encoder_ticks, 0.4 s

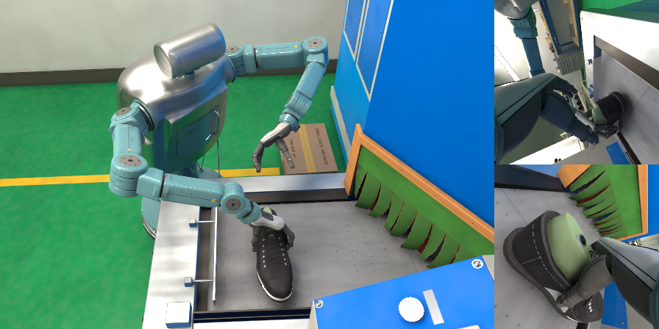R joints 131 37 -121 89 88 -35 1, 706 -181 73, 24 -19 -95, 64 77 0, 82, tips 15 -5 124, 21 95 127, 5 89 125. L joints 122 44 -101 116 125 -18 -102, 563 -5 177, 68 -55 -48, 62 78 -2, 92, tips 16 7 125, 21 -100 126, 4 -100 126. Torso joints 89. Camera 1135 -699 1135, -49 49 -73, 73 69 -3
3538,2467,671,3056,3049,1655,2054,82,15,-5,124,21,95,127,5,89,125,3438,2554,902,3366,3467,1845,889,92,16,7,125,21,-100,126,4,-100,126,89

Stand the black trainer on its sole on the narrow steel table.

3561,2467,667,3069,3058,1645,2061,67,17,41,124,20,70,128,4,73,123,3435,2555,902,3366,3467,1846,887,92,16,7,125,21,-100,126,4,-101,126,90
